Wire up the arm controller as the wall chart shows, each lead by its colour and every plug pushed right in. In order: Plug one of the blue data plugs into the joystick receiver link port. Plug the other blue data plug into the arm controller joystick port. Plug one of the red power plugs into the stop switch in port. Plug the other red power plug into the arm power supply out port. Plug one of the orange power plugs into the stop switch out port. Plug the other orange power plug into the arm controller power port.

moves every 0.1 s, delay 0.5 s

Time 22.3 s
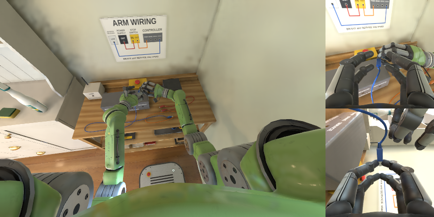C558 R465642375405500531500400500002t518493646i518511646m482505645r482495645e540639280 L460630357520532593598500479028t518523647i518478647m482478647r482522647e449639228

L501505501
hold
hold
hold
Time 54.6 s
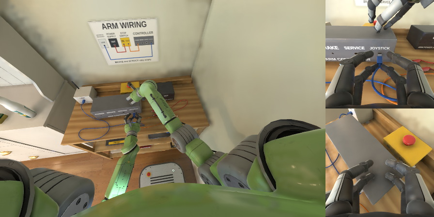C558 R443657365440573533548499588027t518479647i518522646m482521647r482479647e523622282 L448671336486530594599501515028t518522647i518478647m482491647r482509647e443641203

L499500504
L500500504
Rm500501500 L500501505m500502499r500493497
R500519499 L499501506m500503499
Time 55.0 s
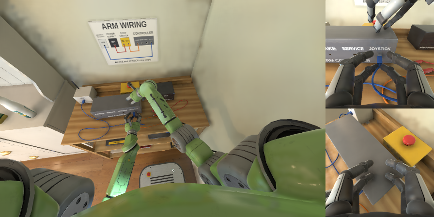C558 R443657365441573533548499588027t518479647i518522646m482521647r482478646e523622282 L448672338486530594599501515028t518522647i518478647m482491647r482509647e444641204

L498501506m500504498
R501519499 L498501506m500505498
Rm500499501r500498502 L498500507m500506498
R501519499 L498499507
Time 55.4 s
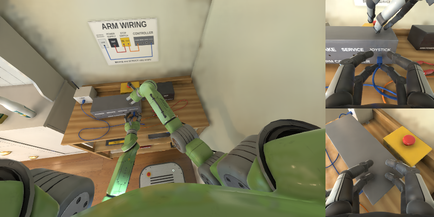C558 R443657365441573533548499588027t518479647i518522646m482521647r482478646e523622282 L448672339486530594599501515028t518522647i518478647m482491647r482509647e444641205

R501519498 L499499507
L499500508
Rr500497502 L499500509
Rm500498501 L499500509
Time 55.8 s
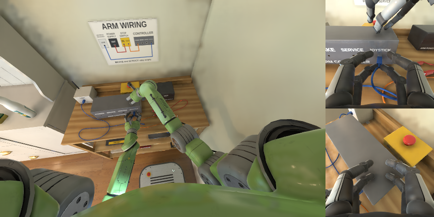C558 R443657366440573533548499588027t518479647i518522646m482522646r482479646e523622282 L448672340486530594599501514028t518522647i518478647m482490647r482508647e444642206

R501520498r500496503 L498499510
Rm500497501 L497499511m500504499
Rr500495503 L498498511r500496499
Rm500496500r500494502 L498498511
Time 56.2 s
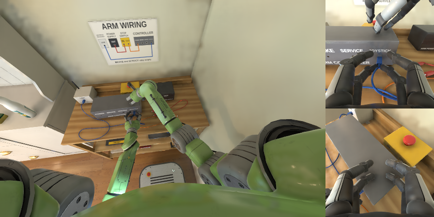C558 R443657365440573534548499587027t518479647i518522646m482523647r482480646e523622282 L448672340486531594599501514028t518522647i518478647m482490647r482508646e445642207

R501521498 L499498511
Rr500494502 L499498512
Rm500496500r500493502 L498499513
L497498513r500497499
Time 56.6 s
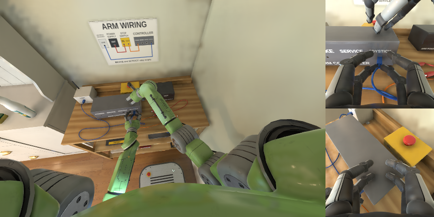C558 R443657365440573534549499587027t518479647i518522646m482523647r482481647e523623282 L447672341486531594599501514028t518522647i518478647m482490647r482509646e445642208

R502521498m500495499r500492502
L498497511
R502520499r500491502 L499498506
R502519499r500490503 L500499502
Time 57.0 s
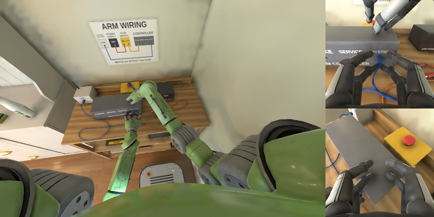C558 R443657365440573534549499587027t518479647i518522646m482523647r482481647e523623282 L447672342486531594599501514028t518522647i518478647m482491646r482509646e445642209

R501518500r500490503 L500500498
L500500496
R501517499m500499501r500491503 L500501497
Rm500500501 Lr500497499
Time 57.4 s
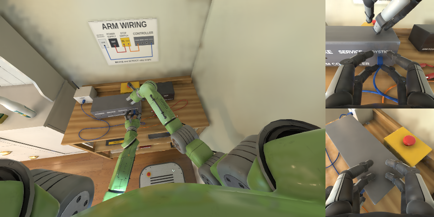C558 R443657365440572534548499587027t518479647i518522646m482521646r482481646e524623282 L447673343486532594599501514028t518522647i518478647m482492646r482511646e445642209

Rm500501501r500492504
Rm500502501
Rm500503501
hold
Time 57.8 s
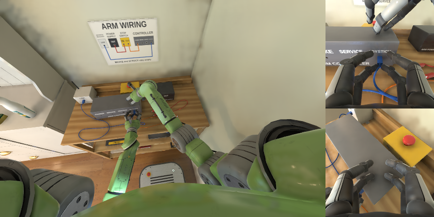C558 R443657365440573533548500588027t518479647i518522646m482519646r482479646e523622282 L448672341486530594599501515028t518522647i518478647m482491647r482510647e445642207

Rm500503501 L499501499
Rm500504502r500491504
hold
Rm500504502
Rm500505502r500490504
hold
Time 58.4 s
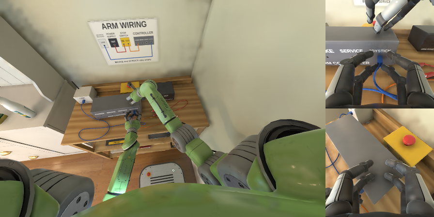C558 R443657365440573533548500588027t518479647i518522646m482519646r482479646e523622282 L448672341486530594599501515028t518522647i518478647m482491647r482510647e445642207

Rt500503500i500497500m500498500r500501501 Lt500501500i500499500m500482500r500516500
Rt500510497i500486496m500486496r500513496 Lt500506500i500493500m500472499r500524499
Rt500519492i500474489m500474489r500526489 Lt500512500i500487500m500471499r500529499
Rt500499501i500501501m500500501r500501501 Lt500516500i500483500m500479500r500521500
Rt500492503m500511504r500496503 Lt500516500i500483500m500485501r500515501
Rm500518507r500486507
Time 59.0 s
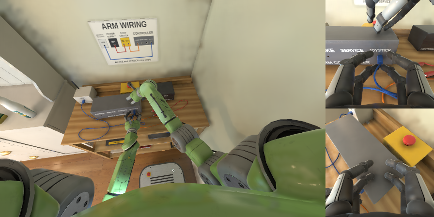C558 R443657365440573533548500588027t518479647i518522646m482519646r482480646e523622282 L448672340486530594599501515028t518522647i518478647m482492646r482510646e445642206

R502514500m500519507r500485507 Lr500504500
Rm500520506r500483507
R501508499i500501500m500521506r500482507
R501497499m500521506r500480507
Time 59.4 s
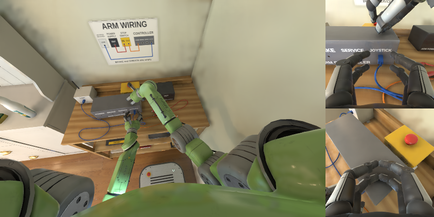C558 R443658365440573533548500588000t518491643i518506641m482504641r482492641e524622282 L448672340486530594599501515050t518534647i518467647m482464646r482536646e445642206

R500483502m500518505r500481506 L499501499
R499469506m500508502r500487503 L499500494
R500465520501497498500m500493499r500503499 L499496487
R500474539501493493500m500489498r500510497 L499491480
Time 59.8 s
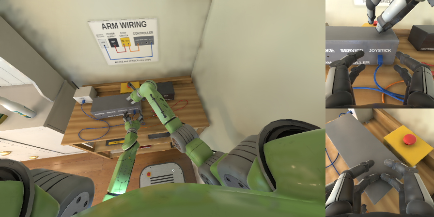C558 R443658365441573533548500588022t518481647i518519647m482511643r482489643e523622282 L448672340486530594599501515072t518544647i518456647m482456647r482544647e445642206

R501482551501490489500m500489498r500511497 L500485480
R504488550501489488500m500494498 L501479485
R506492545501490489500r500503499 L501474489499500500500
R514493533502490490500 L496473497496500500500
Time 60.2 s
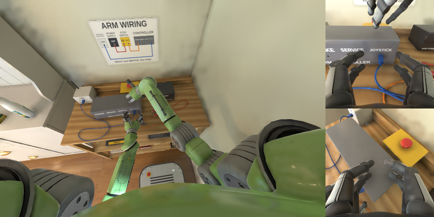C558 R444651365441574532548500588022t518481647i518519647m482532649r482470650e523619282 L448673338486530594599501515072t518544647i518456647m482456647r482544647e445641204

R526493516502490491500 L488475510490499499500
R534497504501490491500 L484476520486500498500
R537500495500490491500 L482478527483501497500
R538508479500487489500 L475483540478500496500
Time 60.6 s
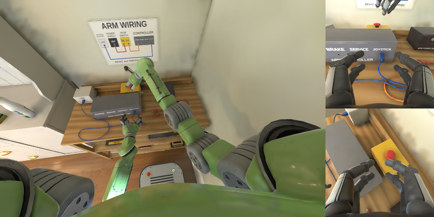C558 R444643385448582526536493593022t518481647i518519647m482520647r482479647e515602302 L447667331486530594599501515072t518544647i518456647m482456647r482544647e443638197

R537516463499485487500 L468487551474500495500
R529523453498484487500 L465487554473500495500
R521525450497483488500 L465488551473500496500
R515525452496484489500 L467490546476500497500
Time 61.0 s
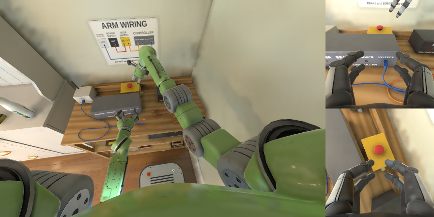C558 R454641393457588520520488597022t518481647i518519647m482519646r482480647e515591312 L443656334486543589599501515072t518544647i518456647m482456647r482544647e448636201

R511524456496486490500 L471492542478500497500
R508525461496487491500 L475496538480500497500
R507525468496488492500 L478501533483499498500
R506525473496489493500 L481506529484499498500
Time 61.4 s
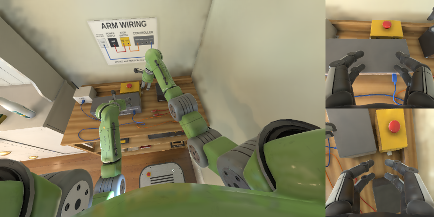C558 R469647380469594512497487599023t518481647i518519647m482519646r482480647e520599303 L430651354490571570599500514072t518544647i518456647m482456647r482544647e448634239

R506525476496490494500 L483509527485500498500
R504527483497493496500 L489515518489500499500
R502527491 L496524507494500500500
R501518496 L500528500
